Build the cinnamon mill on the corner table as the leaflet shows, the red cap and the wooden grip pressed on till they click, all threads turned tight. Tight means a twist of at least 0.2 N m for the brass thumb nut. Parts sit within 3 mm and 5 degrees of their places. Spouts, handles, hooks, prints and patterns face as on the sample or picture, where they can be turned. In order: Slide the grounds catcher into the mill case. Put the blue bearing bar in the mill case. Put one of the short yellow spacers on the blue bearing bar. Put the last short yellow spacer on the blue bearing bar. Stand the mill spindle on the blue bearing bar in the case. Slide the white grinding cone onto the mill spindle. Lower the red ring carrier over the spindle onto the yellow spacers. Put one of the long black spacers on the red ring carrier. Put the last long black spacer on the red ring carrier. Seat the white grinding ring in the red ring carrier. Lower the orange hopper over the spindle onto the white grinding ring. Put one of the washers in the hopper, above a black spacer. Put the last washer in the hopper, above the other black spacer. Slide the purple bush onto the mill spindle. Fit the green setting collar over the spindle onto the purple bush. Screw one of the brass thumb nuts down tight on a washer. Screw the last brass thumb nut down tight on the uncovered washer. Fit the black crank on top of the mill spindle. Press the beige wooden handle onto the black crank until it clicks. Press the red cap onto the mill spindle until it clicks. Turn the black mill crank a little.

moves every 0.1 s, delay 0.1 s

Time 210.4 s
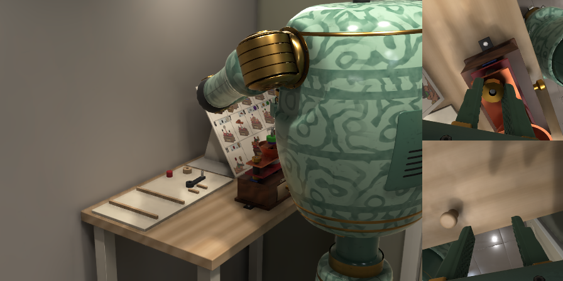C519 R595649704500600500566500575046e650607659 L553641659500600500525500403023e501591607

L500500499500509500500e503505499
L505498500500511500500e511516495
L509495501501512499500e538544484
L502499499500507499500e555557473
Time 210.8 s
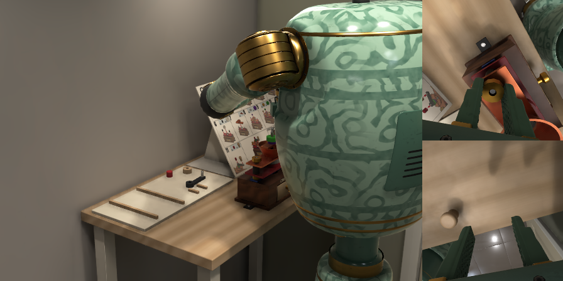C519 R595649704500600500566500575046e650607659 L553641659499600500509500400023e503594606

L499500498500502499500e539535480
L499501498
hold
hold
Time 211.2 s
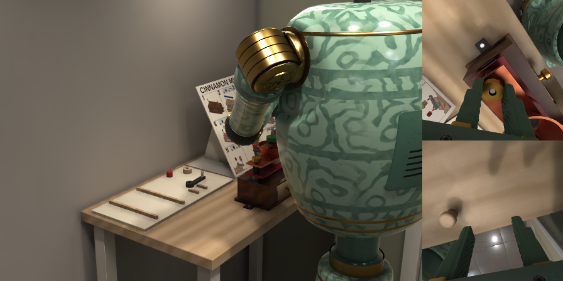C519 R596649704500600500566500575046e650607659 L553641659500600500505500400023e518609599

L500501498500499500510
L499501498500499500508
L499500499500500500500
hold
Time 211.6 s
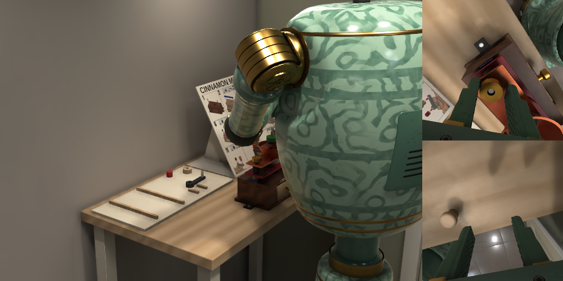C519 R595649704500600500566500575046e650607659 L552642658500600500505500400031e518609598

L501499501500493500500e496497502
L502499501500472500500e482487508
L500499500500454500500e473480511
L499499500500447500500
